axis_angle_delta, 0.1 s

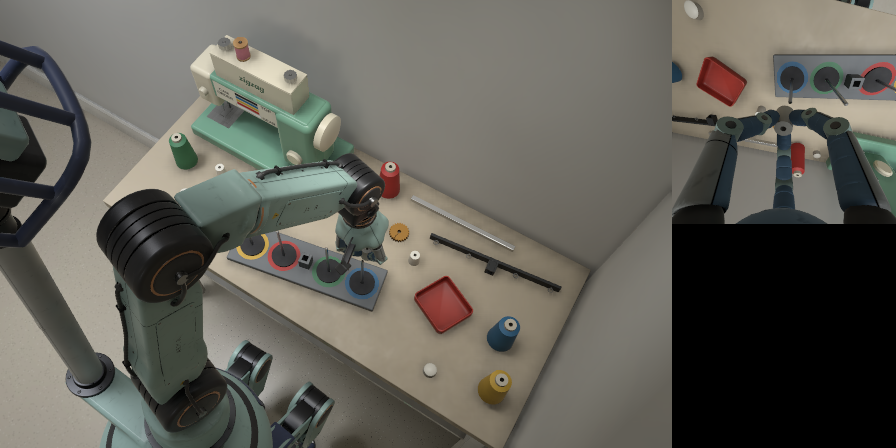R 359 -110 182, 6 -7 -100, 30 95 -5, 16, tips 0 -15 146, 13 8 146, -15 9 146. Base. Camera -53 -358 1230, 36 28 -89, 56 -83 -3

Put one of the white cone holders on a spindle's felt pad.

position: -0.7 0.4 -0.4; rotation: 0.69 0.69 -0.21 0.5; gripper: 0.1; thumb: 0.0 1.4 -0.8; index: -1.6 -1.2 -1.0; middle: 1.6 -1.0 -1.0
base: 0.0 0.0 0.0
